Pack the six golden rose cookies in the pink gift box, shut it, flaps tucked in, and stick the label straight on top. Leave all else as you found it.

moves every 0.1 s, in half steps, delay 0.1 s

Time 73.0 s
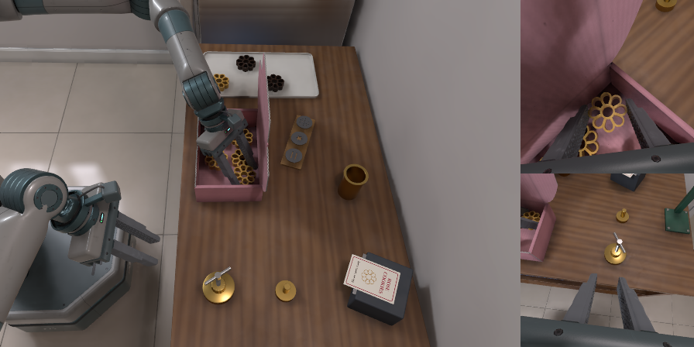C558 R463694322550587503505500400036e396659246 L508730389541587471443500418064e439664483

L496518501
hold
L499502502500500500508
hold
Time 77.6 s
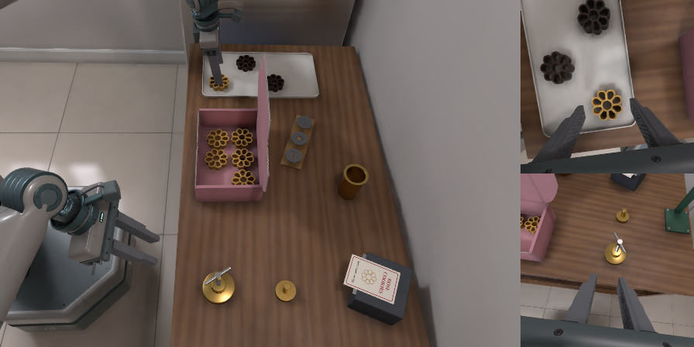C558 R463694322550587502505500400036e396659246 L484726480515599501506500400078e410653535

L499560502
L499544502
L496528501
L498514501
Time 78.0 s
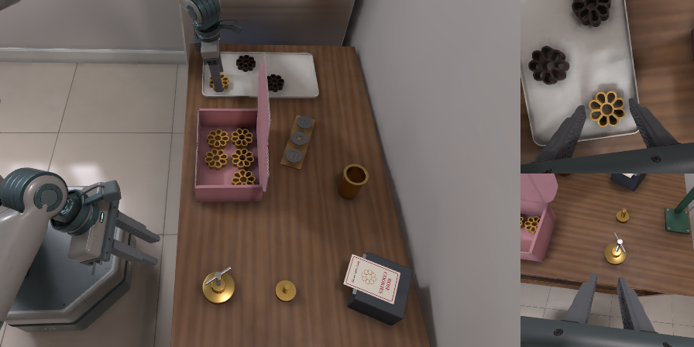C558 R463694322550587502505500400036e396659246 L484735480514599501506500400075e410658534

hold
hold
L498500501500500500497
L498498501500500500496
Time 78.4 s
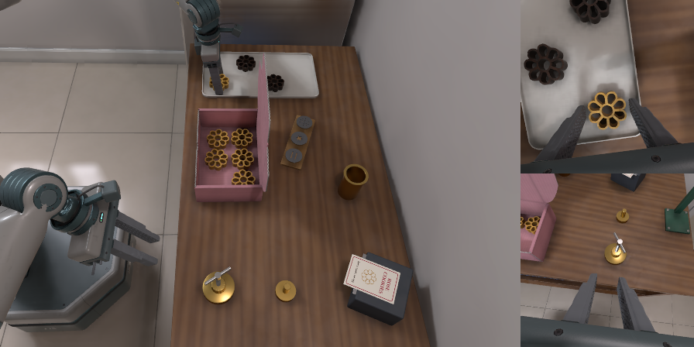C558 R463694322550587502505500400036e396659246 L484737480514599501506500400075e410659534

hold
L498498499500500500497
hold
L498498501500500500497
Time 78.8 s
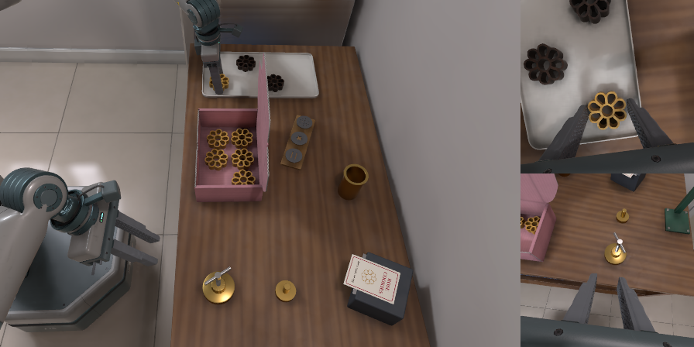C558 R463694322550587502505500400036e396659246 L484737480514599501506500400068e411659534

L498498501
L498498501500500500497
hold
L498498501500500500497
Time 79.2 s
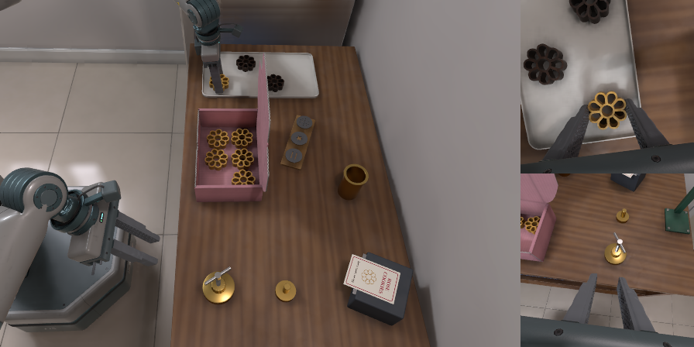C558 R463694322550587502505500400036e396659246 L484737480514599501506500400062e411659534

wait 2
L498494501
L498472501
L498444501
L498410499e500454500
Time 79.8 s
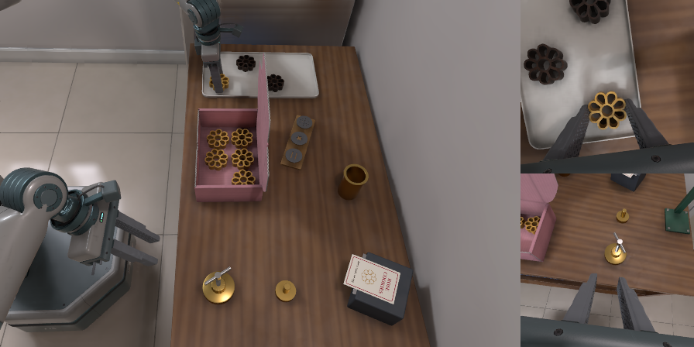C558 R463694322550587502505500400036e396659246 L484736480513599501506500400061e411658534

L497386490500502500500
L500384463500508500500
L501398431500516500500
L504432397500524500500
